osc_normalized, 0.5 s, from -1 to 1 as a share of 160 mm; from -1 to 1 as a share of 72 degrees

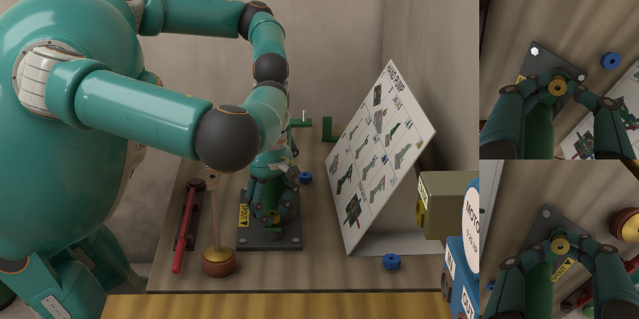R 406 -101 66, 1 0 -100, -80 -61 -1, 21, tips 0 -19 145, 12 19 147, -12 19 147. L 404 70 65, 0 1 -100, 88 47 1, 22, tips 0 19 145, 12 -19 147, -12 -20 146. Base. Camera 437 -1281 757, -7 90 -44, 100 6 -4

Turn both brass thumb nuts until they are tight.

[0.002, -0.012, -0.001, 0.006, 0.005, -0.794, 0.92, 0.000, 0.026, -0.009, 0.000, -0.023, -0.004, 0.000, -0.021, -0.004, -0.001, -0.011, 0.003, 0.003, 0.006, -0.798, 0.91, 0.000, -0.033, -0.013, 0.000, 0.030, -0.010, 0.000, 0.023, -0.004, 0.000, 0.000, 0.000]
